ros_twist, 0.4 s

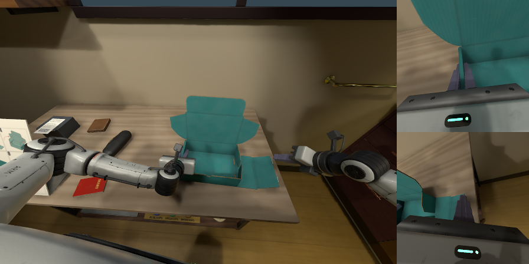R 536 -247 70, 55 34 -76, -4 -90 -43, 0. L 505 158 33, 82 7 -57, 9 -100 0, 9. Base. Head 12 45. Camera 147 17 547, 69 15 -71, 21 -98 0

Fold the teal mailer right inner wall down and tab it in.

right_twist: {linear: {x: 0.017, y: -0.032, z: -0.062}, angular: {x: -0.35, y: -0.51, z: 0.14}}
right_gripper: {position: 0.000}
left_twist: {linear: {x: 0.000, y: 0.000, z: 0.000}, angular: {x: 0.00, y: 0.00, z: 0.00}}
left_gripper: {position: 0.009}
cmd_vel: {linear: {x: 0.000, y: 0.000}, angular: {z: 0.000}}
head: {pan: 0.00, tilt: 0.00}
